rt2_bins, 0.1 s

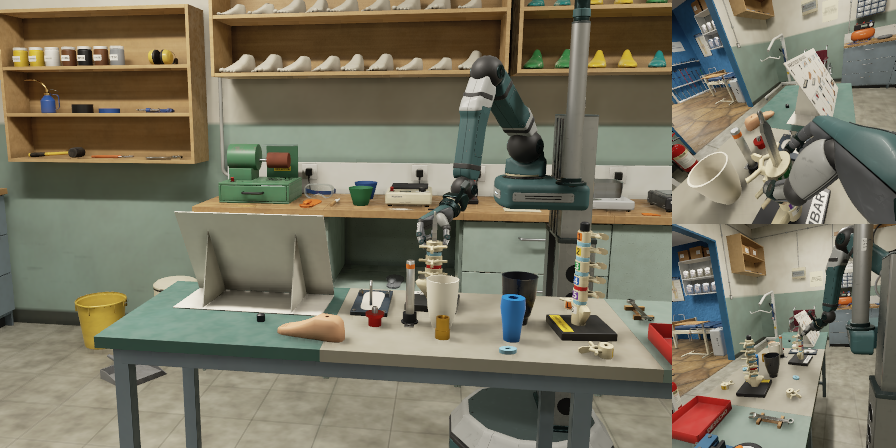R 346 467 174, -15 75 -64, 99 11 -11, 23, tips 15 20 124, 15 74 125, 6 44 68. Base. Camera 332 2202 546, 16 -97 -18, -99 -16 0

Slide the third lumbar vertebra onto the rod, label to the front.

0 129 128 128 128 128 128 233 128 128 128 128 128 128 128 128 128 128 128 128
